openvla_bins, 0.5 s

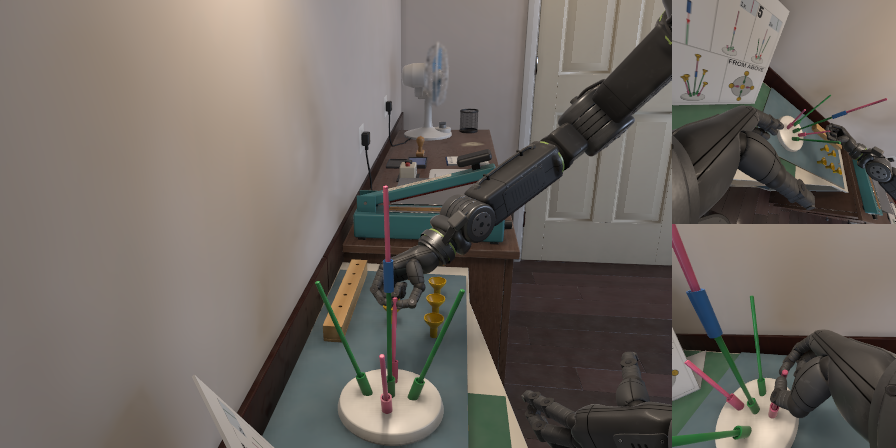R 88 133 855, -19 88 -43, -96 -7 29, 0, tips 15 29 90, 16 44 91, 6 37 57, -9 35 51, -18 34 45. L 235 152 531, 8 -21 97, 87 -46 -18, 81, tips 13 10 103, 18 -89 104, 3 -90 105, -11 -90 102, -24 -88 86. Base. Camera 533, -5 -93 -36

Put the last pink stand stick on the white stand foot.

128 128 128 128 128 128 14 127 122 129 128 133 129 128 128 128 128 128 128 128 128 128 128 128 128 128 128 128 255 128 128 128 128 128 128 128 128 128 128 128 128 128 128 128 128 128 128
